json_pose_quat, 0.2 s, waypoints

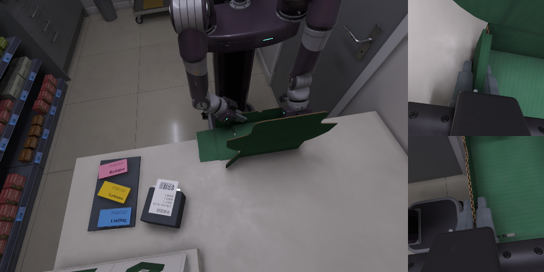R 389 -76 905, 2 72 -70, 100 0 4, 7. L 501 111 887, 53 0 -85, 0 -100 0, 14. Base. Camera 852 -238 1605, -50 -1 -87, 13 99 -9
{"right": {"position": [0.389, -0.076, 0.905], "rotation": [0.263, -0.647, -0.656, -0.286], "gripper": 0.007}, "left": {"position": [0.501, 0.111, 0.887], "rotation": [0.001, -0.962, -0.001, -0.274], "gripper": 0.014}, "base": [0.000, 0.000, 0.000]}

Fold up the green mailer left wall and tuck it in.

{"right": {"rotation": [0.266, -0.648, -0.656, -0.282], "gripper": 0.000}, "left": {"position": [0.500, 0.113, 0.873], "rotation": [0.002, -0.958, 0.000, -0.288], "gripper": 0.012}}
